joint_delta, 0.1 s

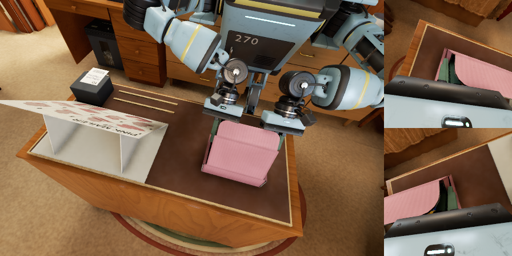R joints 129 26 -111 111 56 -72 101, 563 -89 140, 58 -2 -81, -9 -99 -4, 2. L joints 114 28 -91 110 49 -85 91, 566 88 146, 58 3 -81, 10 -99 4, 2. Torso joints 384. Base. Camera 894 -115 625, -58 -9 -81, -25 97 7

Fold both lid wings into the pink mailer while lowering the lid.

R469483453570312429661498 L464501437580300468625498 B500500500
